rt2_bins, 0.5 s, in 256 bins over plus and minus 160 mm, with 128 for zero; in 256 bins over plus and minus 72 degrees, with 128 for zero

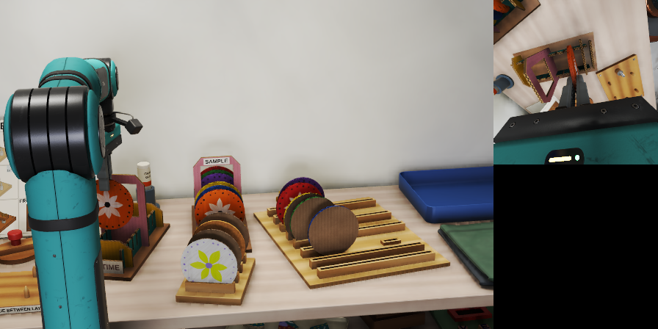R 627 21 188, 0 0 -100, -96 27 0, 5. Camera -861 -190 716, 95 -6 -32, -7 -100 -3

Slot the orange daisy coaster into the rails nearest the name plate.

0 128 128 95 128 128 128 255
